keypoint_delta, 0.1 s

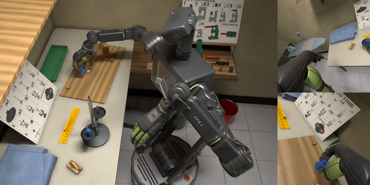R -347 1204 1257, 3 100 -6, -92 0 -40, 18, tips 15 30 125, 24 62 125, 6 65 125, -10 43 56, -22 42 51. L 48 863 549, 0 100 1, 89 0 45, 96, tips 15 12 123, 21 -106 124, 4 -106 125, -13 -107 122, -28 -104 102. Base. Camera 1311, 2 75 66, 100 -2 0

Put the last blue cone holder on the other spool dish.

R508486447488500495517500503t500513497i499494498m500493497r500500500l500500500 L500500500 B500500500
